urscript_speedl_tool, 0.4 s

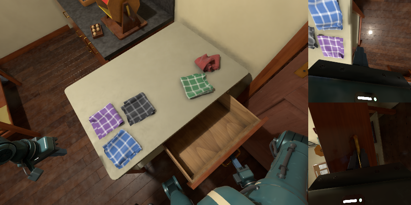R 315 793 62, -19 47 86, 31 86 -40, 10. L -405 549 67, 14 99 9, -87 17 -46, 0. Base. Camera 1505, -8 90 43, 100 9 0

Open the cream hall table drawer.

speedl(in_tool([0.007, 0.012, -0.019, 0.00, 0.00, 0.00]), a=5) # right
rq_move(255) # right
speedl(in_tool([0.000, 0.000, 0.000, 0.00, 0.00, 0.00]), a=5) # left
rq_move(255) # left
set_base([0.000, 0.000, 0.000])
